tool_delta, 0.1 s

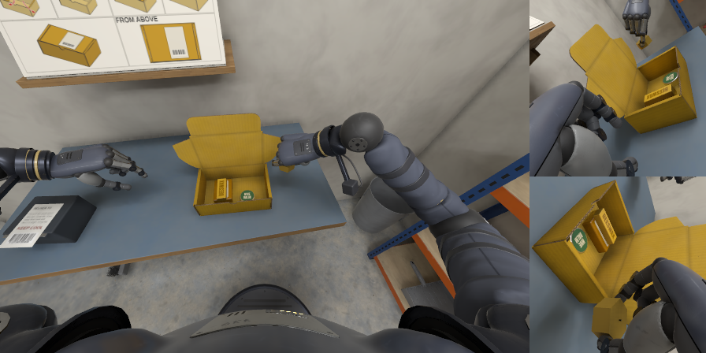R 63 386 352, -7 85 52, -99 -2 -11, 25, tips 15 19 124, 15 72 125, 6 45 63, -10 43 56, -22 42 51. L -331 363 272, 37 91 19, -81 42 -40, 23, tips 15 -20 124, 15 -74 126, 6 -43 74, -10 -40 66, -22 -39 60. Base. Head 0 52. Camera 1354, 0 79 62, 100 0 0

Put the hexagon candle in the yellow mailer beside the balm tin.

R504550498500500499485t501512498i501490498m500500500r500500501l500500500 L500500500500500500501t500500500i500500500m500500500r500500500l500500500 B500500500 E500500
